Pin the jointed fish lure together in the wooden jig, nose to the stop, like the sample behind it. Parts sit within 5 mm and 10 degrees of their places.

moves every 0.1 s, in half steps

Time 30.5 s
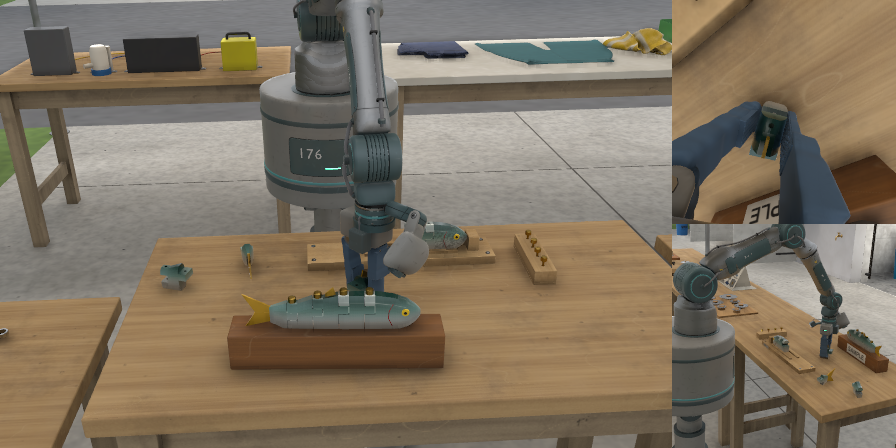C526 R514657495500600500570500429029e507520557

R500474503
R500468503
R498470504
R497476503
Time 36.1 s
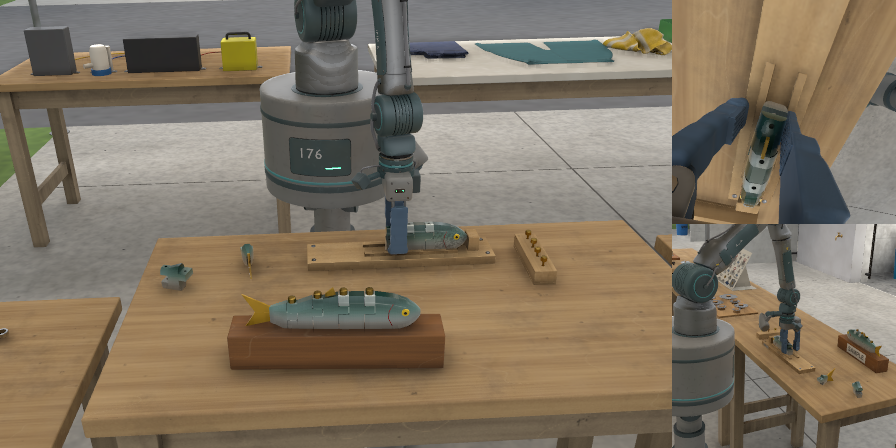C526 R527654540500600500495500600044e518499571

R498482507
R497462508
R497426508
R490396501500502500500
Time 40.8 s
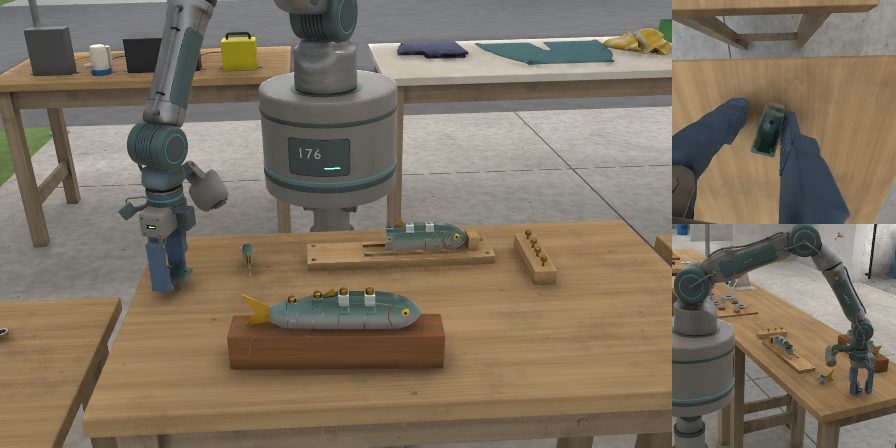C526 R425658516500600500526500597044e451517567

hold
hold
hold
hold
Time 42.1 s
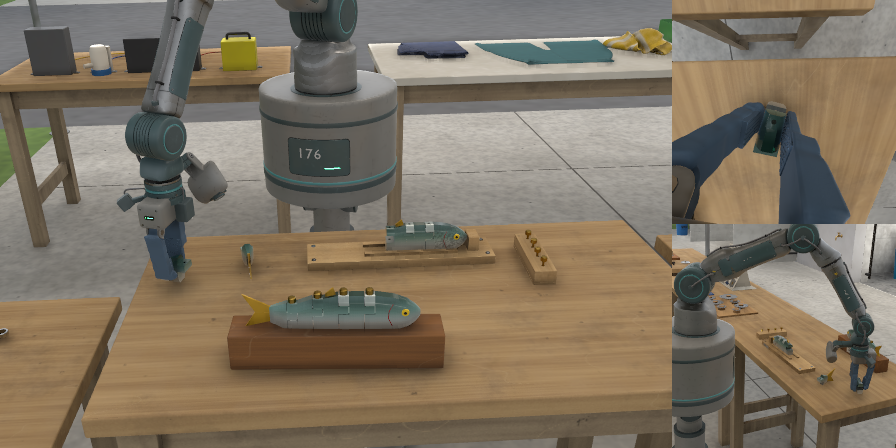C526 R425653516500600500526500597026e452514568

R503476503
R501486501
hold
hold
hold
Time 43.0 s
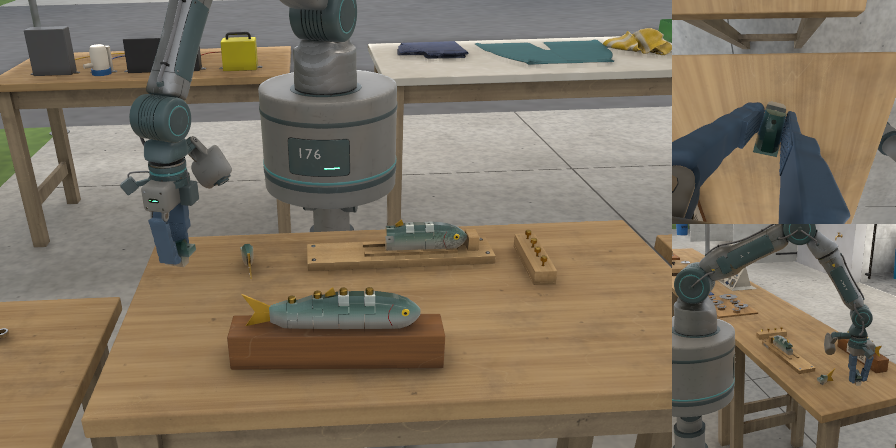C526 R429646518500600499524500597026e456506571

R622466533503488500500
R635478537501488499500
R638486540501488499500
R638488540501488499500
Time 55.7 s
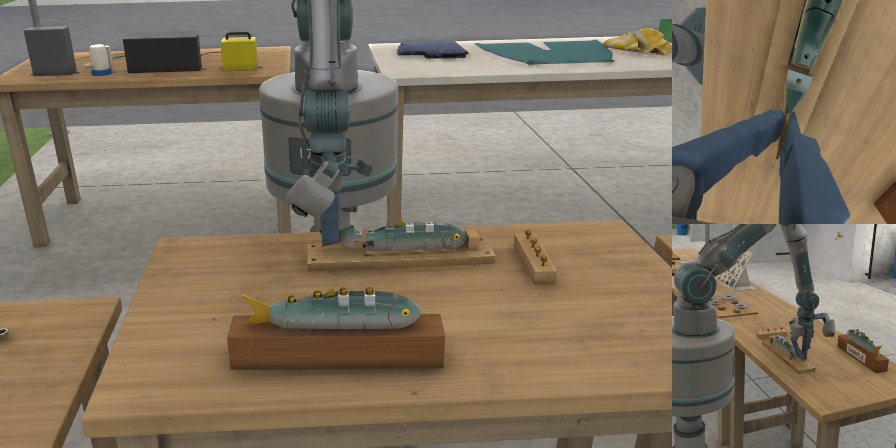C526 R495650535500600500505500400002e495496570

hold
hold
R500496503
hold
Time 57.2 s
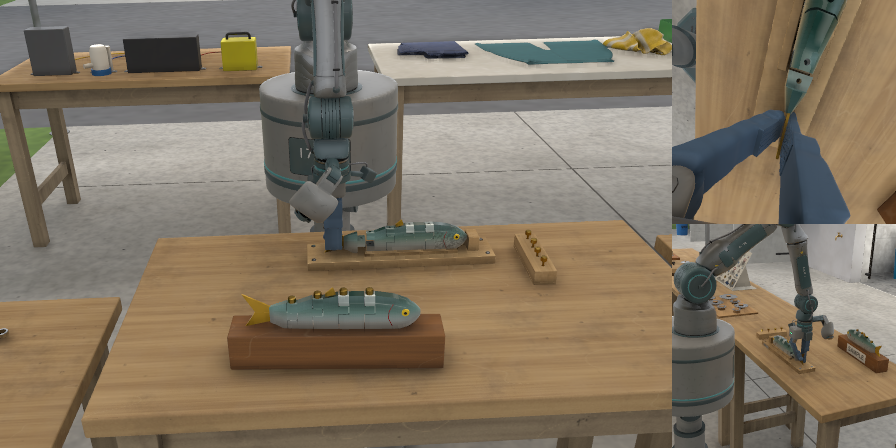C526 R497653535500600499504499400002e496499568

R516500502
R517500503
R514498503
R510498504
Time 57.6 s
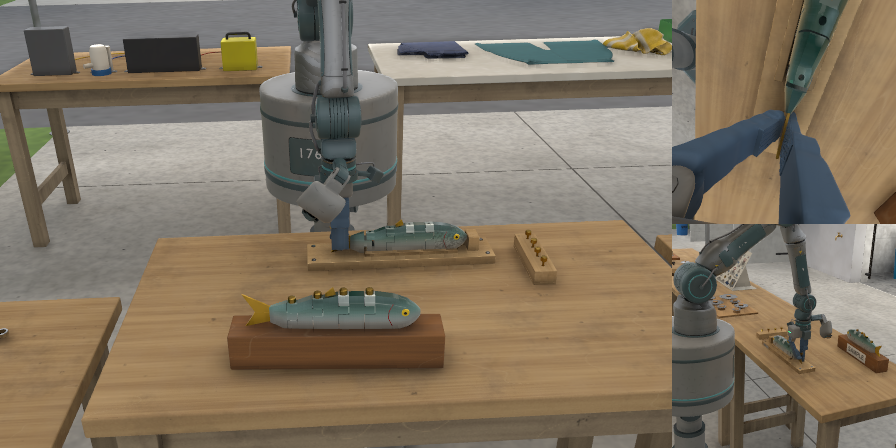C526 R500653535500600500504500400002e499499568

R506498503
hold
R501498501
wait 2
R499498501500500500519
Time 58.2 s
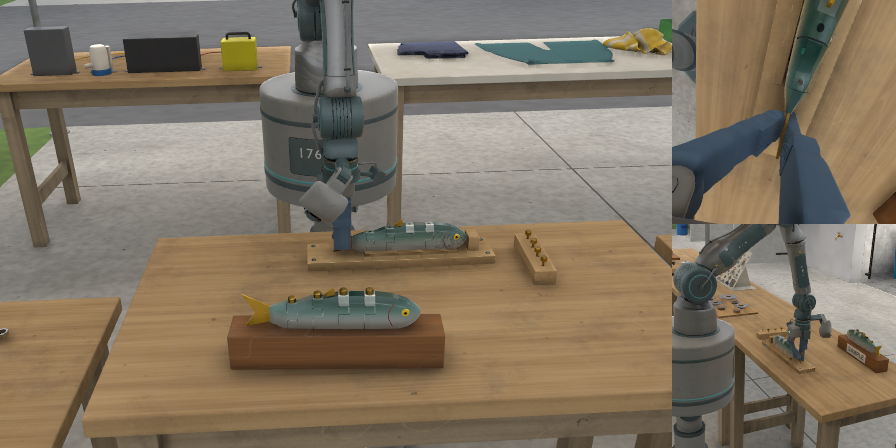C526 R501653535500600500504500400002e500499568

hold
hold
hold
R500498503
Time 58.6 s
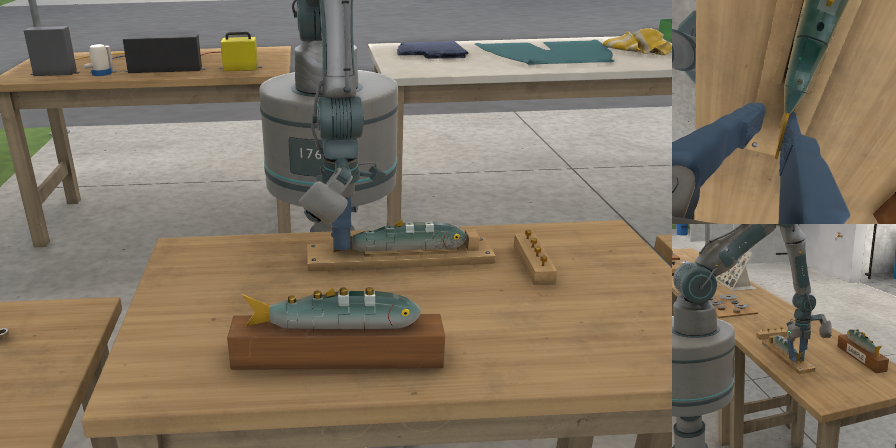C526 R501653535500600500504500400025e499499568

hold
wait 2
R499482499
R500462497
R500424497
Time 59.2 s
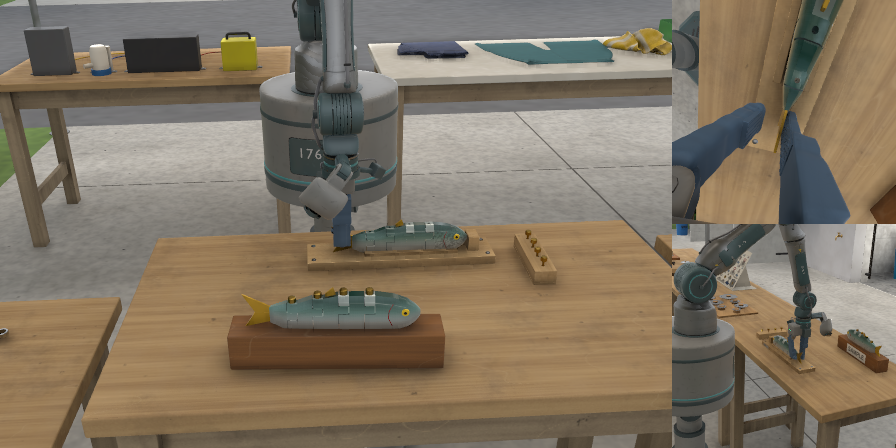C526 R501650535500600500504500400025e499496570

R510400502500496500500
R551410507500476500500
R597442509500454500500
R630478509501440499500
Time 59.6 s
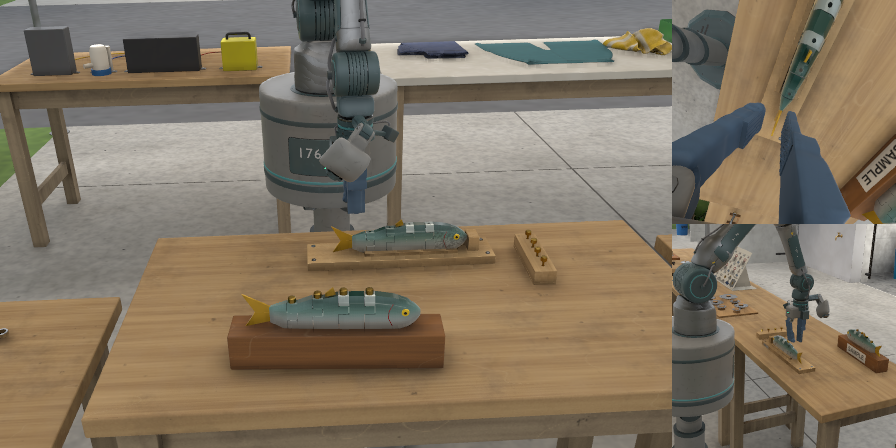C526 R511633535500600499520499402025e505485581

R638500509501434499500
R640512513501432499500
R641510512500434500500
R640510513501434499500
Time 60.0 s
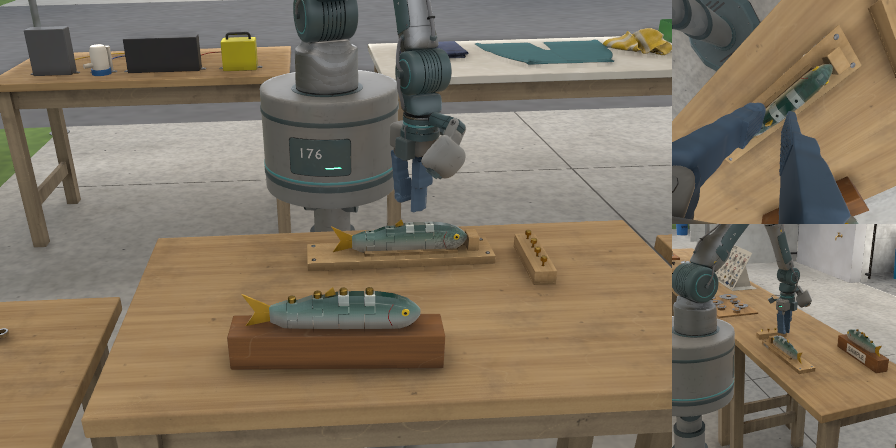C526 R540634537499600500563501422025e522488583

R640510513500434497500
R638512512500434497500
R640510511500434497500
R638512512502434496500
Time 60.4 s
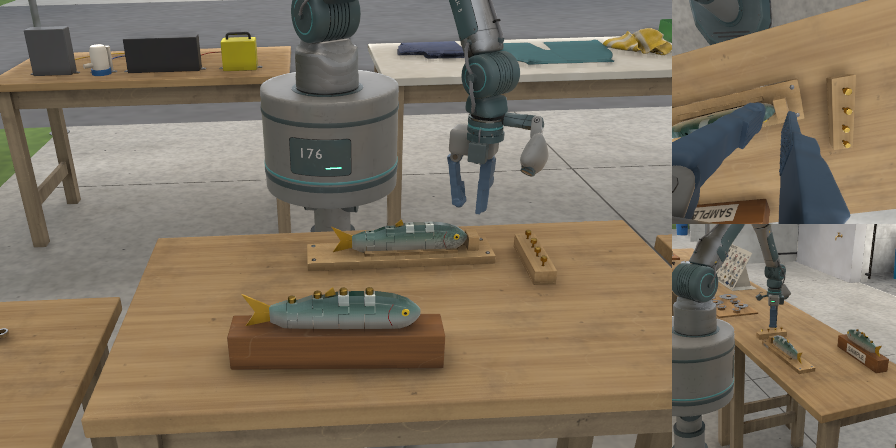C526 R569637539499600500592501460025e539494585

R633514512502436496500
R607522508500448497500
R578528506500462497500
R540532504500480497500
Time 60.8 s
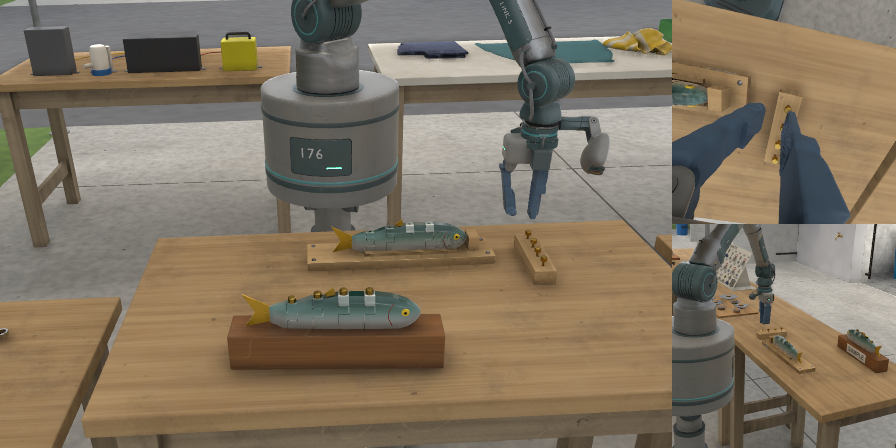C526 R592641540499600500600501497025e551504587

R513528502
R499516501
hold
hold
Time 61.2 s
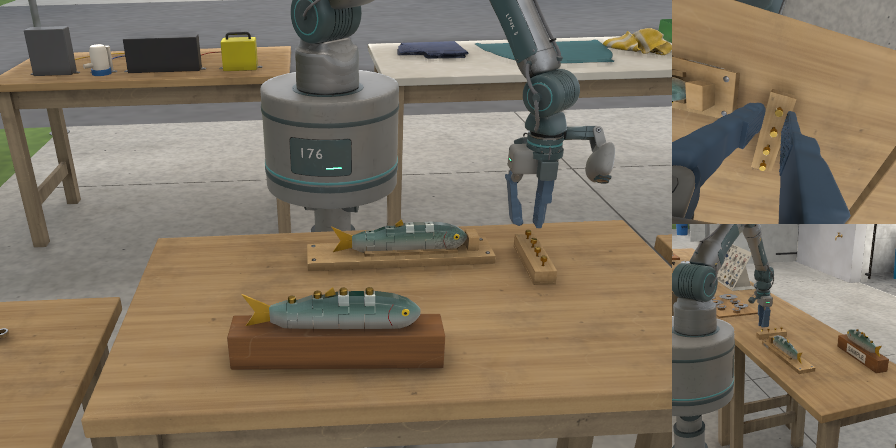C526 R594645540500600500600500500025e553507586

R499498501500500500500
hold
hold
hold
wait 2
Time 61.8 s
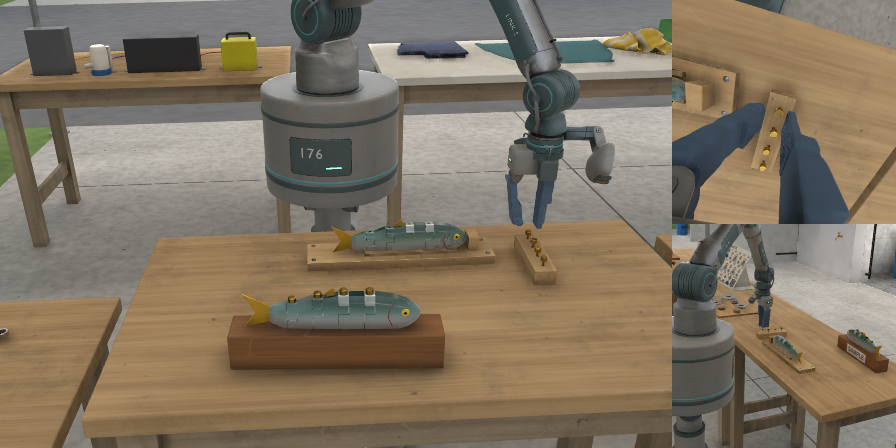C526 R594646540500600500600500500025e553507585

R497506503
R496516501
R497526500
R497528500
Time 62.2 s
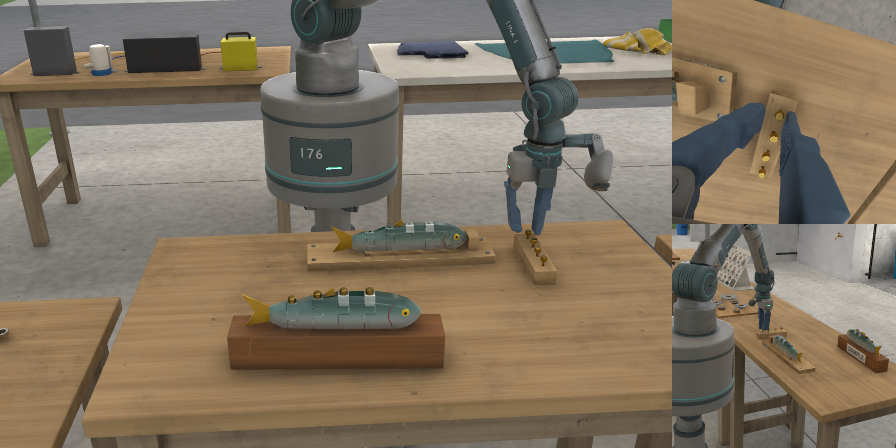C526 R594650540500600500600500500025e554510584

R497524503
R497516503
R497508503
R497504503
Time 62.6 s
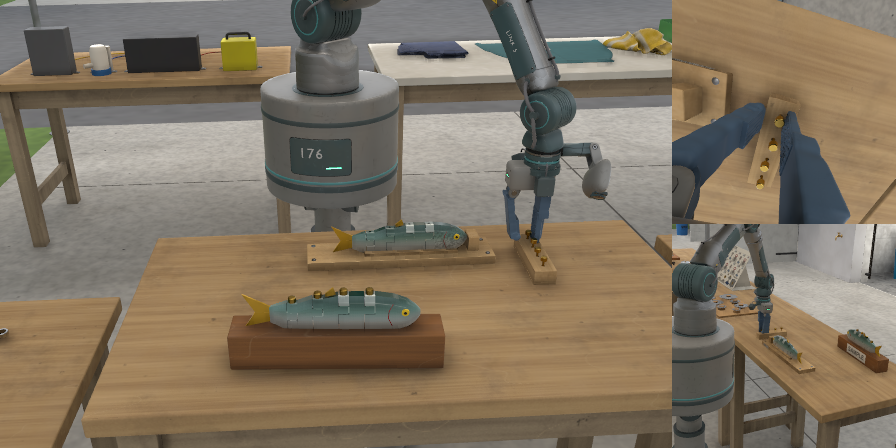C526 R594653540500600500600500500025e555512583

R499502501500500500484
hold
hold
hold
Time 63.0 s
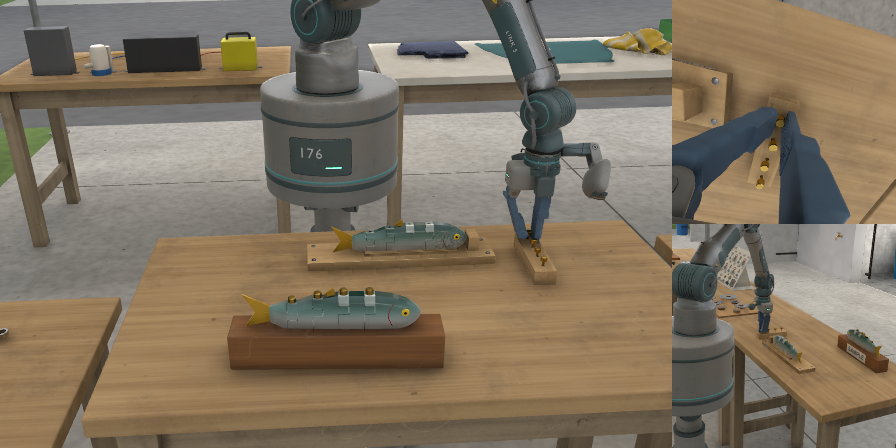C526 R594653540500600500600500500010e555513583

hold
hold
R499500501500500500497
R499496501
R499490501
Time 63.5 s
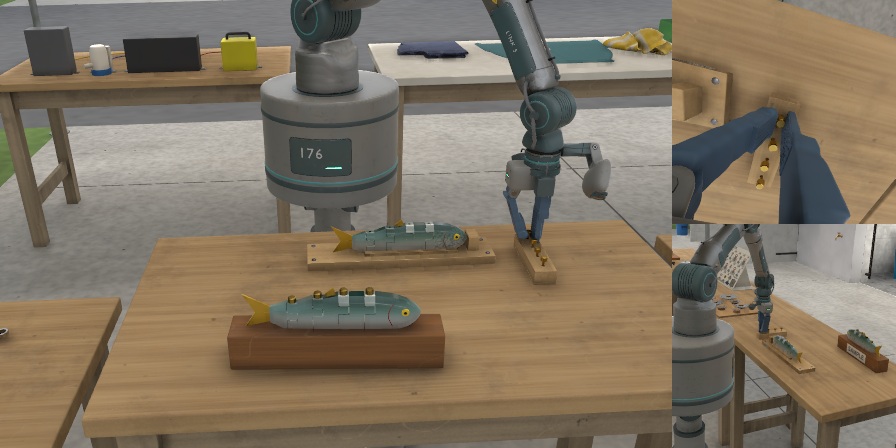C526 R594653540500600500600500500010e555513583

R497478503
R497466503
R497456503
R499452501
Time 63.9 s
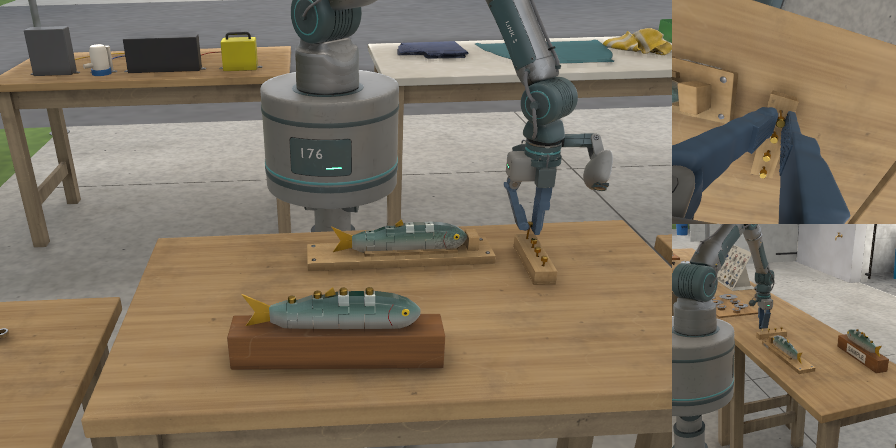C526 R594649540500600500600500500010e553508585

R499458501
R499468501
R498482504
hold
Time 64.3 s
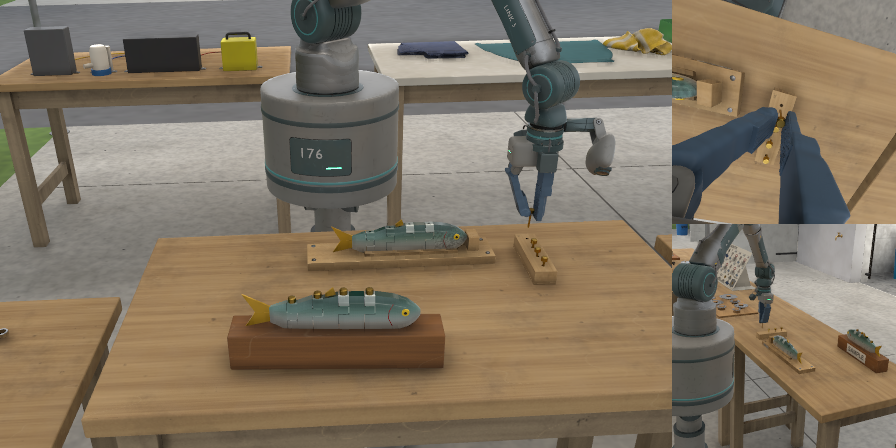C526 R594641540500600500600500500010e552504587

hold
R499498501
R496496501500502500500
R486490500500510500500
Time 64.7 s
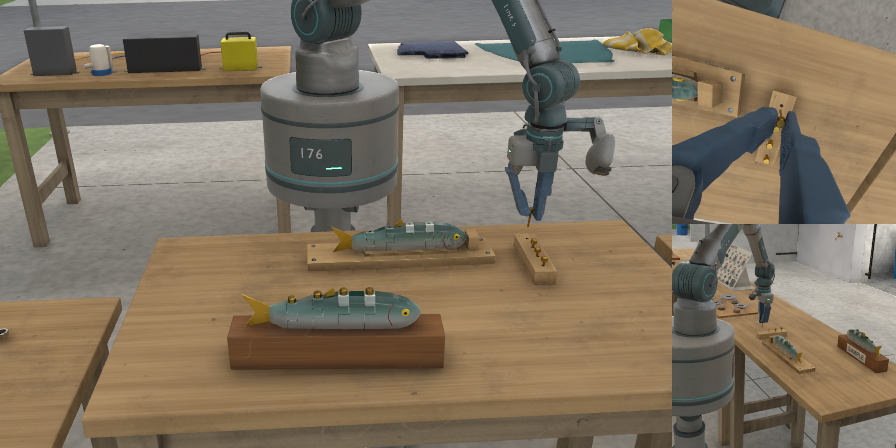C526 R593641540500600500600500499010e552504587

R472482499497522500500
R445476497497544500500
R419472497497566500500
R398472495497584500500
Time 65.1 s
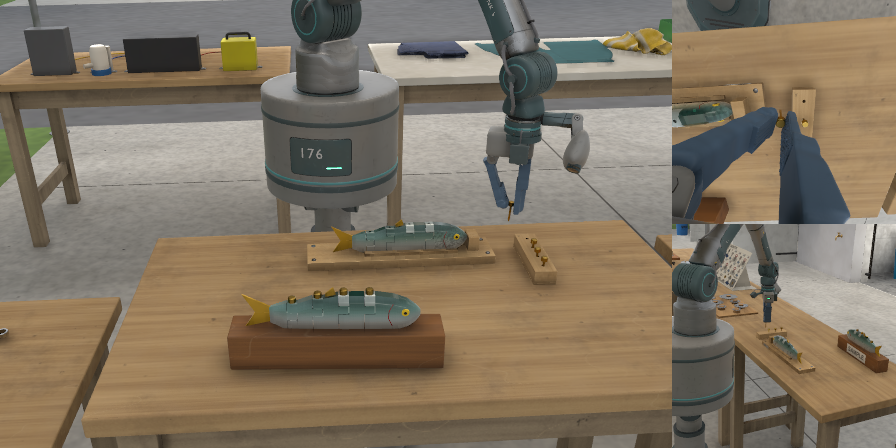C526 R581637539500600499593499463010e545498587

R391470493496590501500
R388470493496592501500
R390472494496594501500
R391474493497592500500
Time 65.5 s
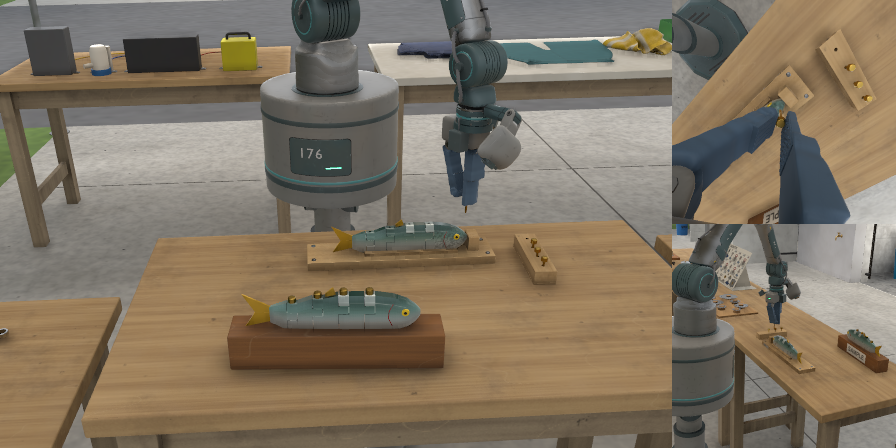C526 R558631537499600497549498413010e532489587

R397478493497586500500
R417492494496568501500
R441510499496548501500
R470520501499526501500
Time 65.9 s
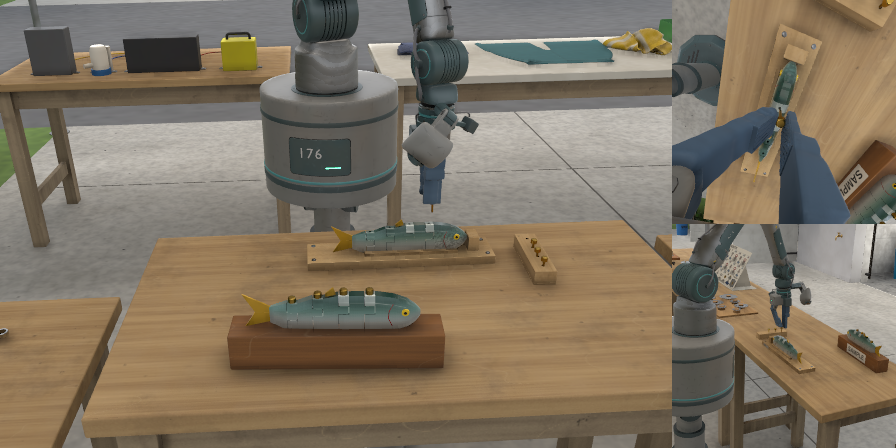C526 R542631536498600495506495400010e523485586

R489522503
R499512501
hold
hold
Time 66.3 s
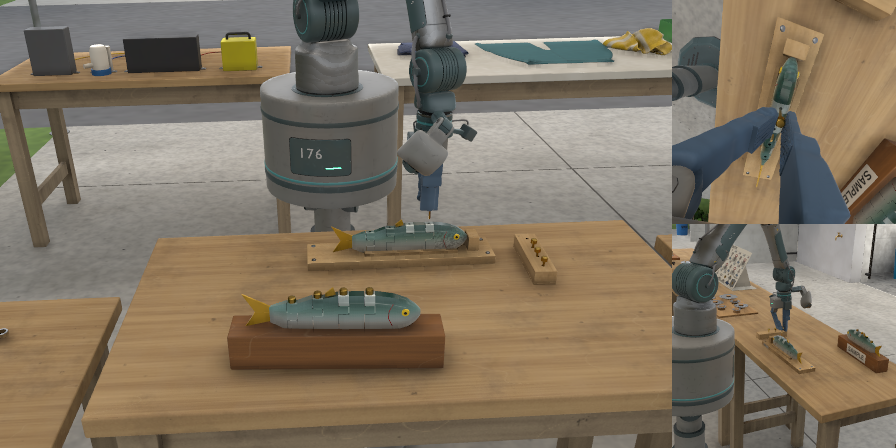C526 R542634536498600496505496400010e524487584

hold
hold
R499498501
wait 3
R497502500
R497508500
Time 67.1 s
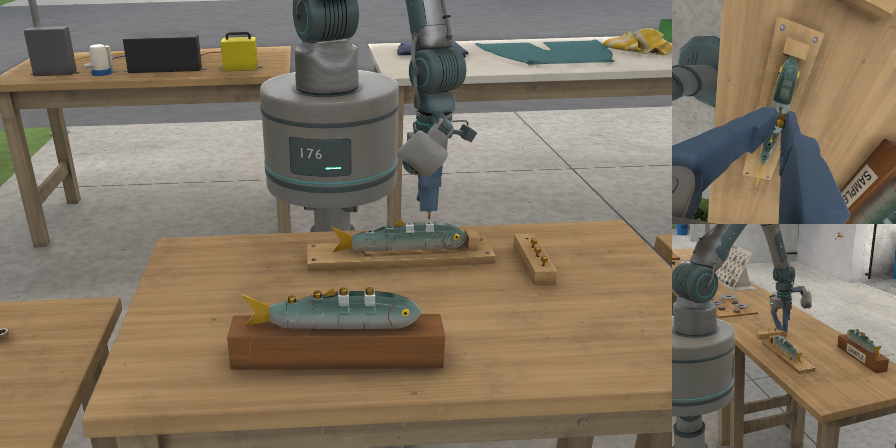C526 R542634536498600496505496400010e524488584

R497510500497500500500
R499510501
R500512503
R500516503
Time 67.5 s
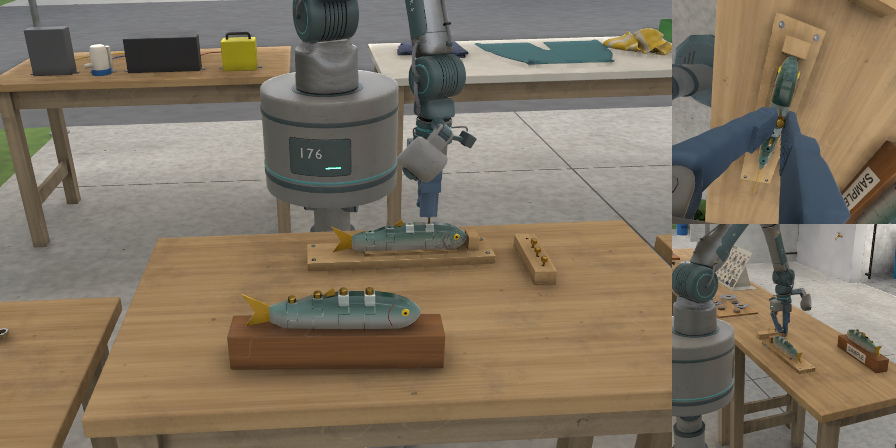C526 R542637536498600495505495400010e524489582

R499518501
R497518503
R497514503
R499510501
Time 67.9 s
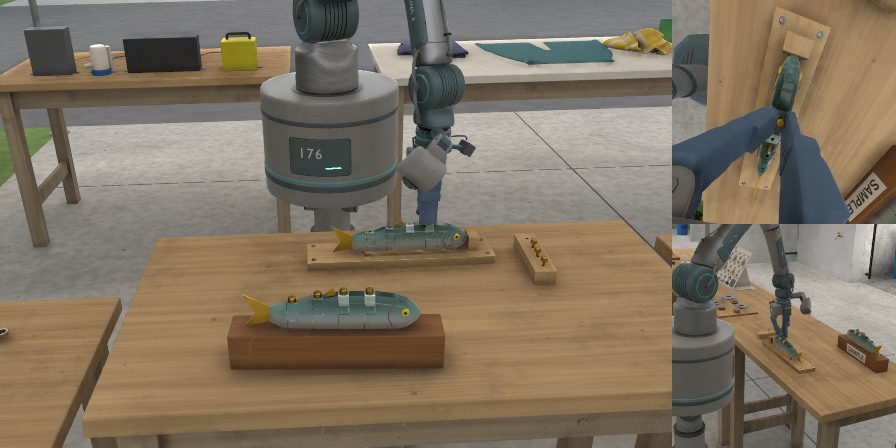C526 R542641536497600495505495400010e525492580

hold
hold
hold
R497498503500500500516
hold
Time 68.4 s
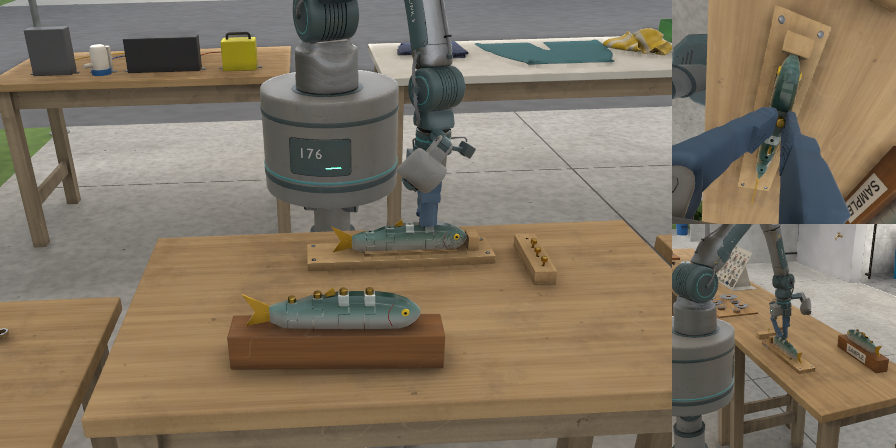C526 R542642536497600495505495400013e526493580

hold
hold
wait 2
R501484499500498500500
R510470496500492500500
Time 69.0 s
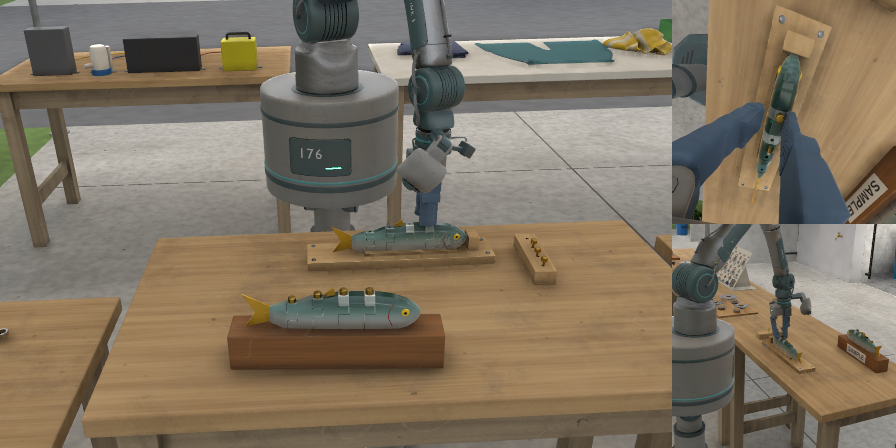C526 R542641535497600495505495400026e525492580

R543462495503466500500
R575468498504436502500
R602480497504414502500
R612492496504406502500
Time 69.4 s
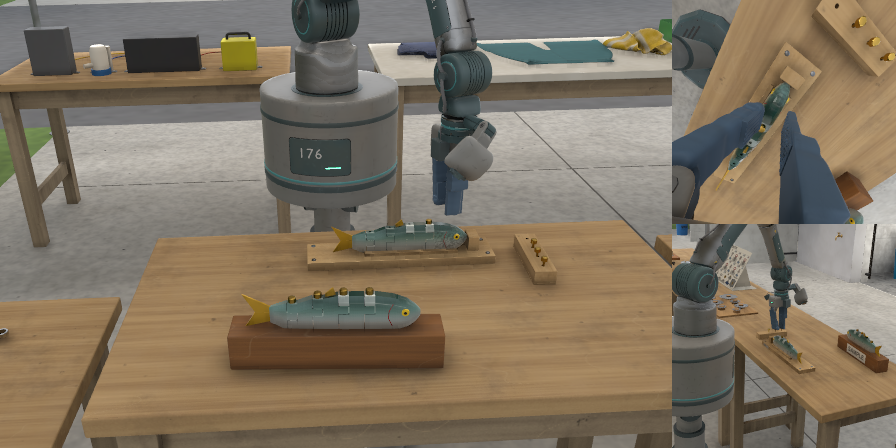C526 R556635534498600496544497410026e531491584

R616500494506402500500
R616500494506400500500
R613504494504402499500
R609508496503408497500
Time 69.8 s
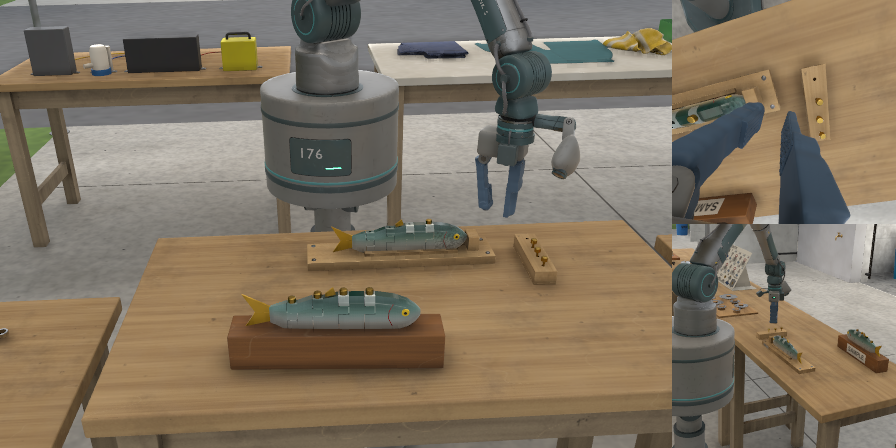C526 R577636532498600499588501453026e544499584

R585526496503428497500
R557542499503450497500
R527542499502474496500
R507530502
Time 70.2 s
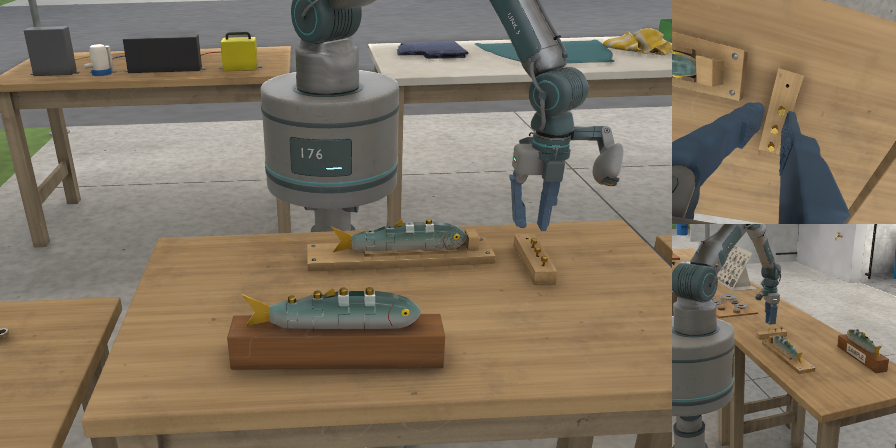C526 R594643531499600500600501500026e552510582

R497514503
hold
hold
hold
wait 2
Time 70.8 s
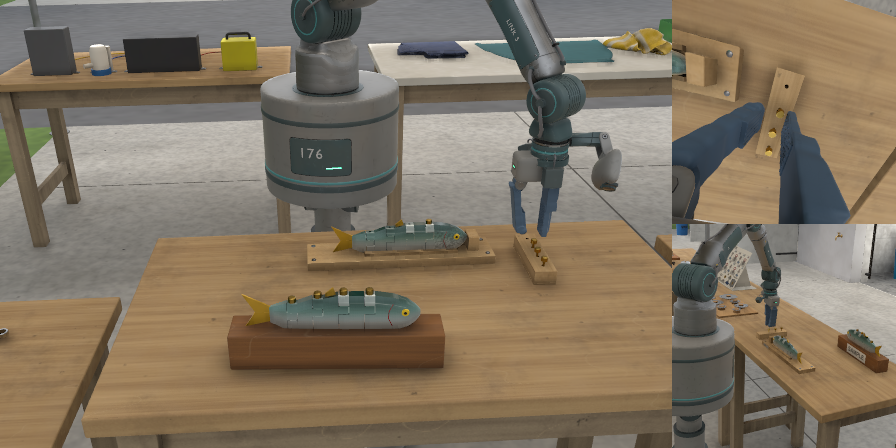C526 R594646531500600500600500500026e552511582

R500506500
R500516497500498500500
R500526497
R500528500
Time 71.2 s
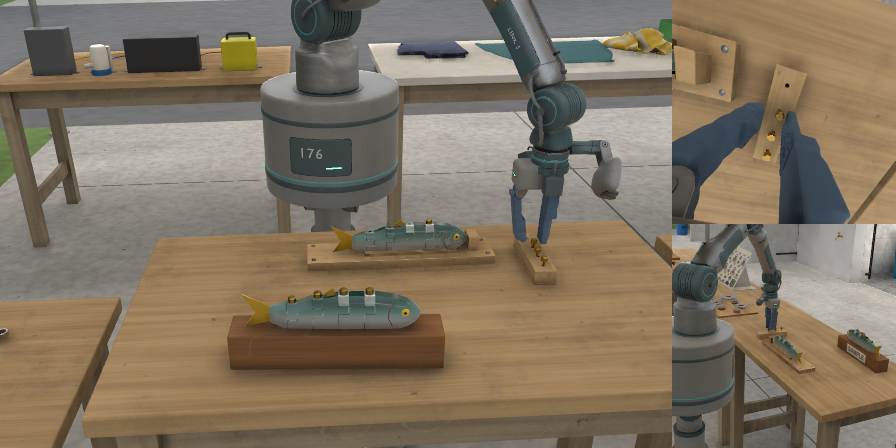C526 R594650531500600500600500501026e553514580

R499524501
R497516503
R497508503
R497504503
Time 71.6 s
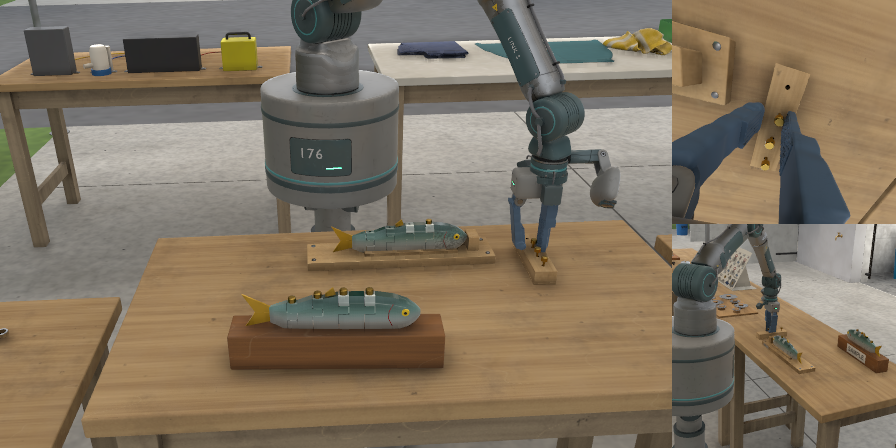C526 R594653531500600500600500501026e554517579

hold
hold
R497500503500500500482
hold
hold
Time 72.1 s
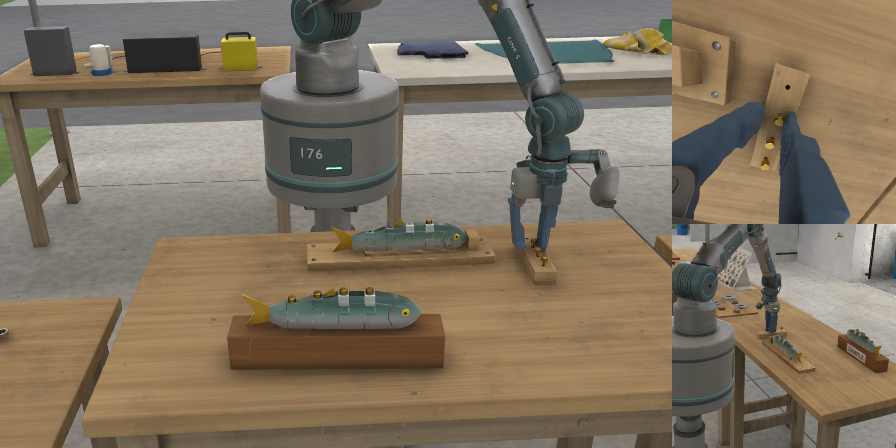C526 R594653531500600500600500501026e554517579

hold
hold
hold
hold
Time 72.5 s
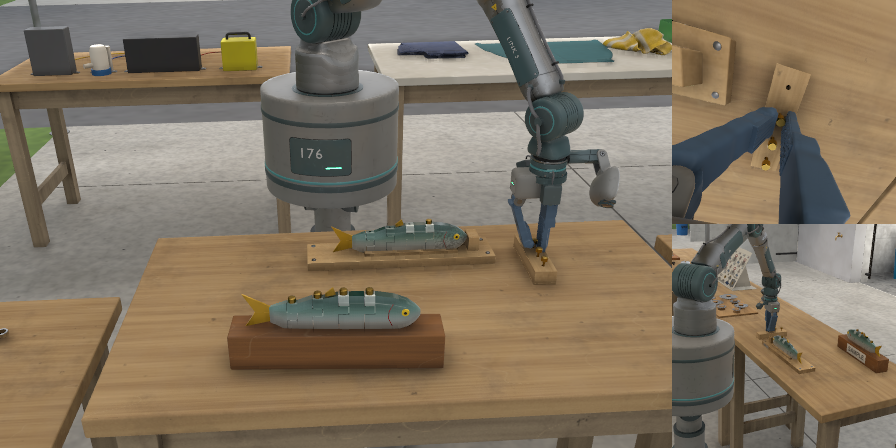C526 R594653530500600500600500501010e554517579

R498496504
R498490504
R499478501
R499466501
R497456503
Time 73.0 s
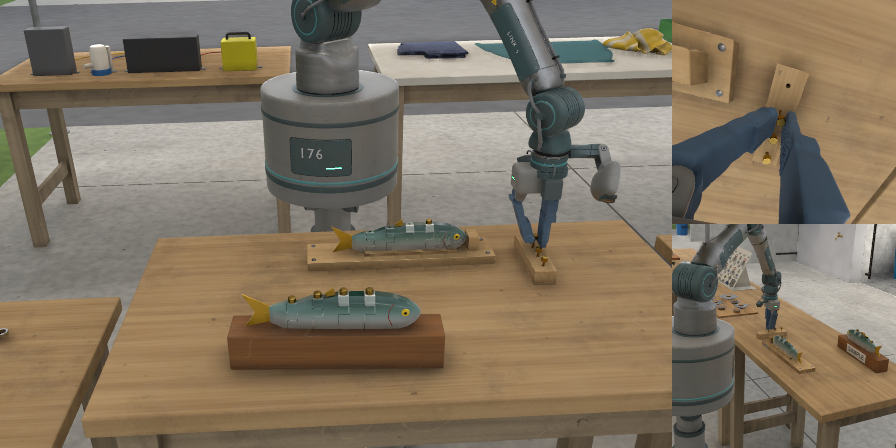C526 R594650531500600500600500501010e553514580

R498452504
R499456501
R497468503
R499482501
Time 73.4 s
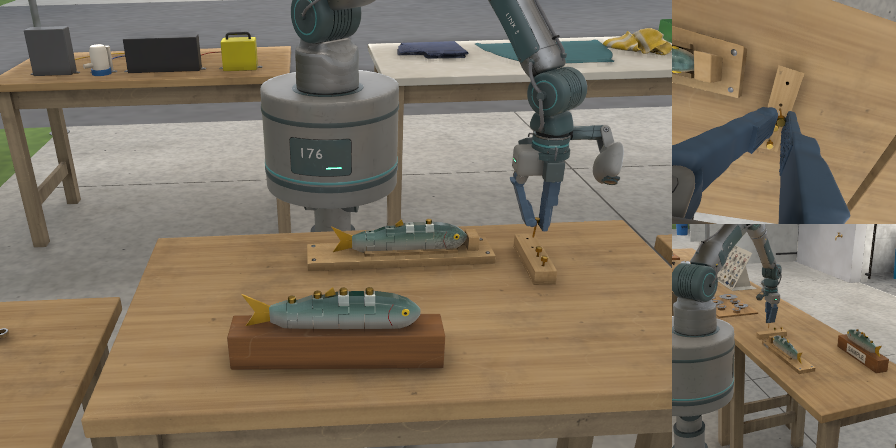C526 R594642531500600500600500501010e551509582

hold
hold
hold
R487484504499506501500
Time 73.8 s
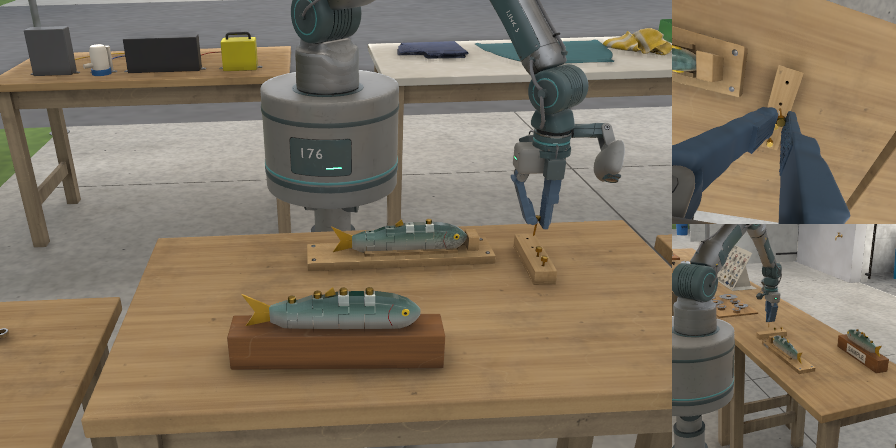C526 R594641531500600500600500501010e551508582

R473470504499518501500
R439460506497542500500
R404462509496566501500
R377464510496584501500
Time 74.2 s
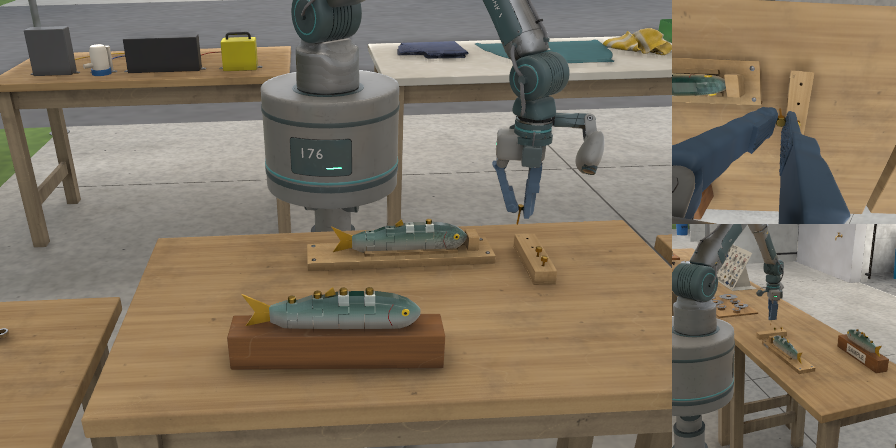C526 R582635531500600498596500473010e544499584

R368468512494592500500
R365470512494594500500
R365470512494594500500
R365472509494594500500
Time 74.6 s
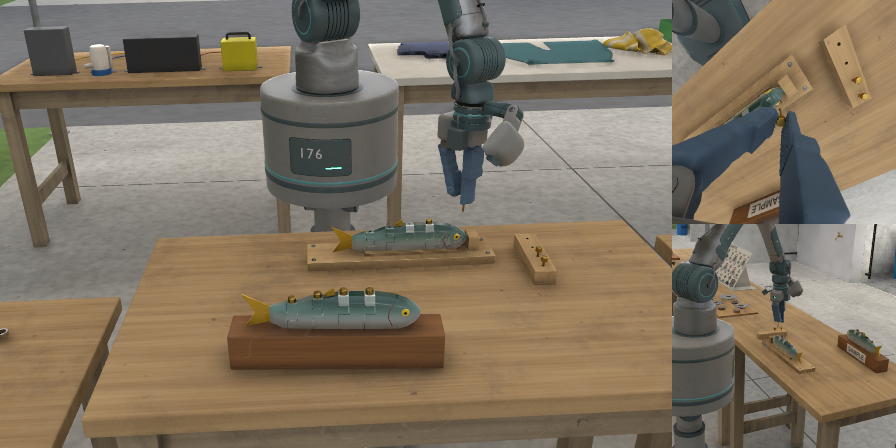C526 R555629534499600495558497419010e529487587

R371480510493590498500
R395504509494572500500
R426526507497550500500
R462536503499526501500
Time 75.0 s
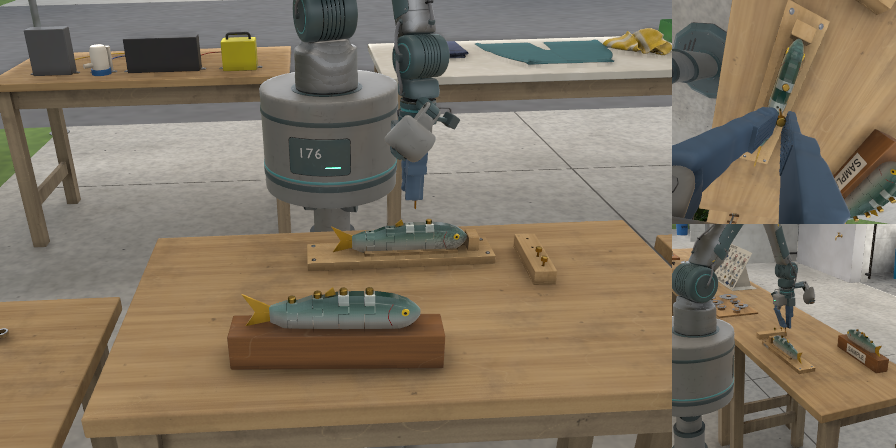C526 R533629535498600493509493401010e518483586

R486530502499510501500
R498516504
hold
hold
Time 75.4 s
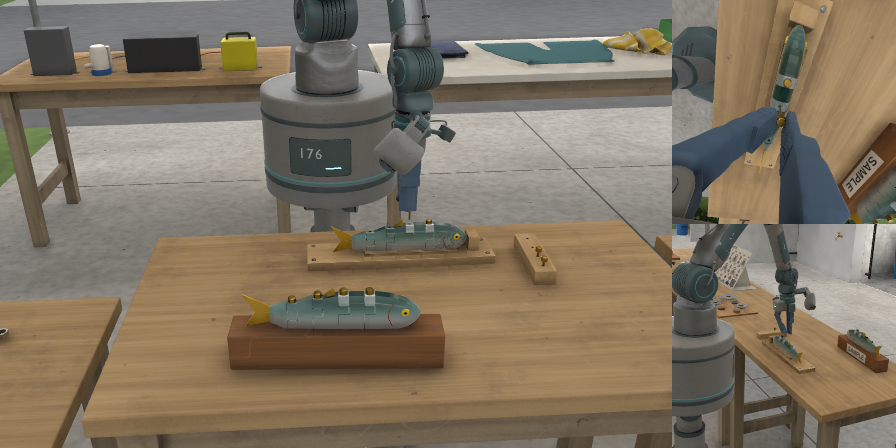C526 R532634535497600493505493400010e518486584

hold
hold
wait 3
R499502501
R499508501
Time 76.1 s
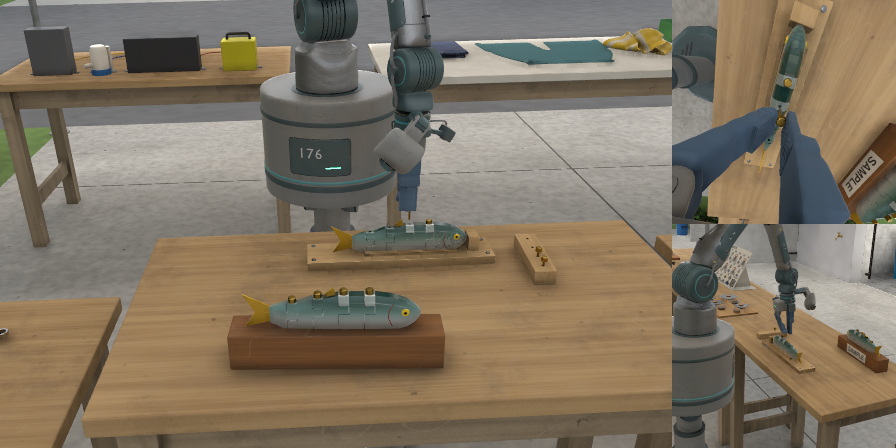C526 R532634535497600492505493400010e518486584

R499512501
R499510501
R499512501
R499516501
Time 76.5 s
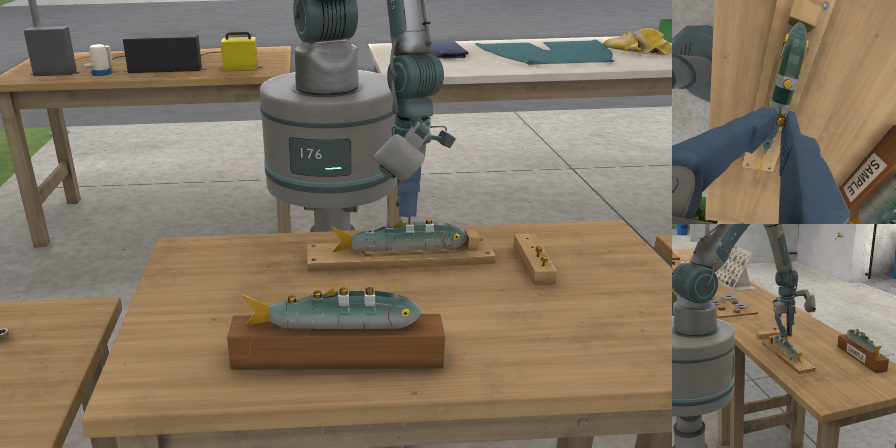C526 R532637535497600493505493400010e519488582

R499518501
R499518501
R498514504
R498508504
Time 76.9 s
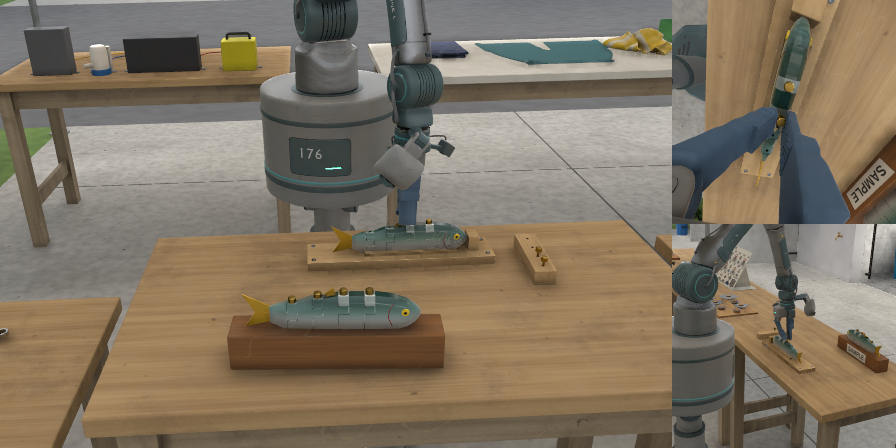C526 R532641535497600493505493400010e520491579

R499502501
R499500501
hold
hold
R499498501500500500516
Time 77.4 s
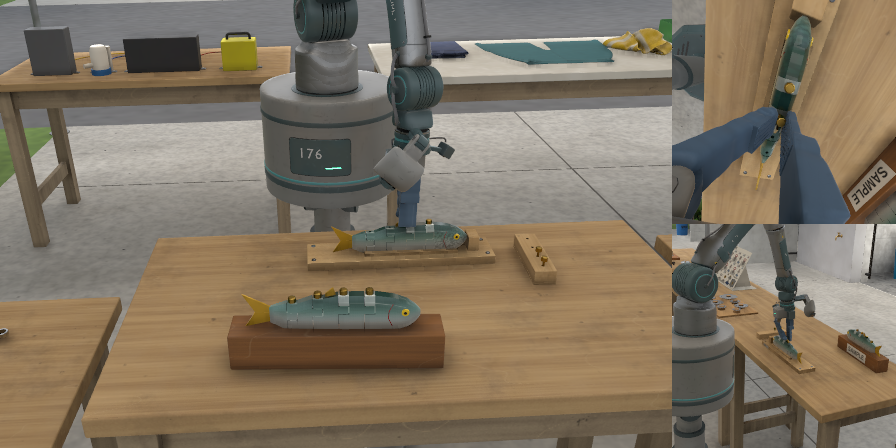C526 R532642535497600493505493400010e520491579

hold
hold
hold
hold
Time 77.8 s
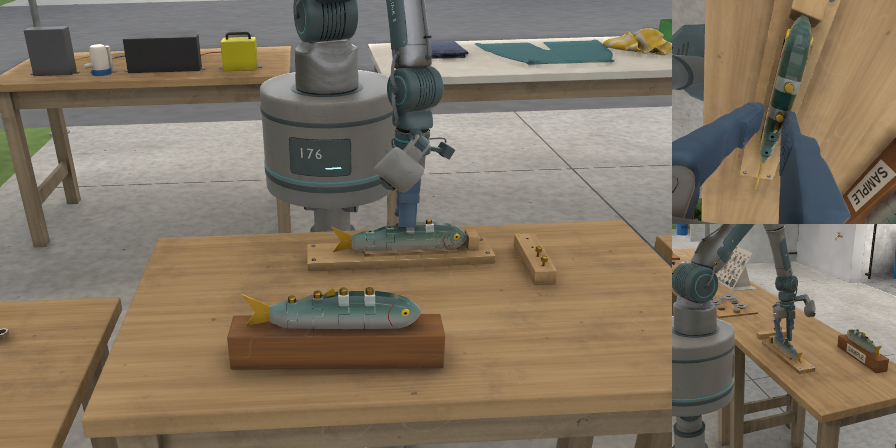C526 R532642535497600493505493400026e520491579

hold
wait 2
R499480501
R506464497500494500500
R541458491501470501500
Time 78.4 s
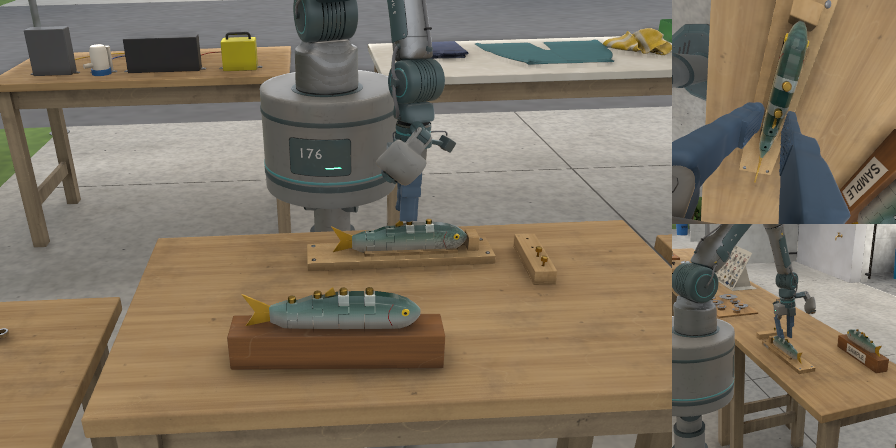C526 R533637534497600493509493401026e520489581

R584466484506440503500
R618482479507418504500
R634498475507406502500
R638506474507402502500
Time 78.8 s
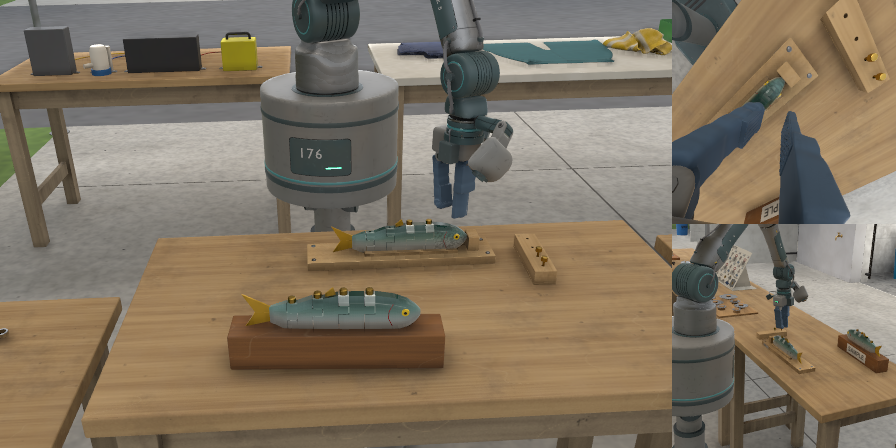C526 R558635529497600496564498423026e530492582

R636506475507402499500
R636508475506402497500
R629512476506406497500
R608524480503422497500
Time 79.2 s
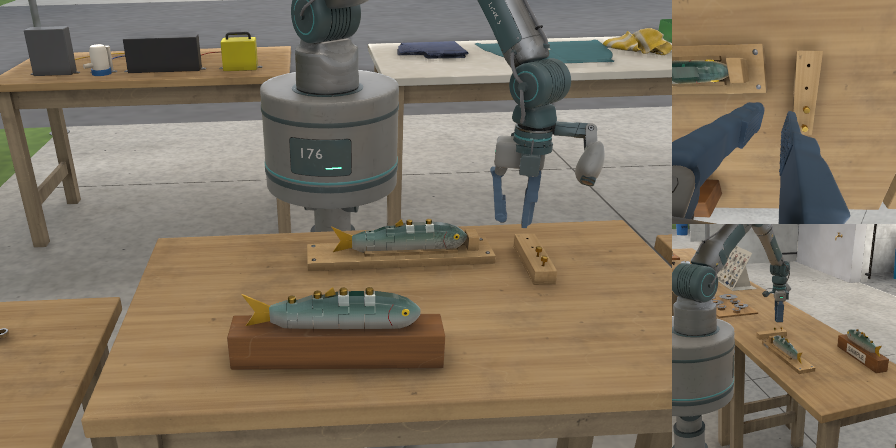C526 R586638523498600499598502481026e545505580

R578536486502444496500
R540538492502470496500
R511530497500490497500
R499516501
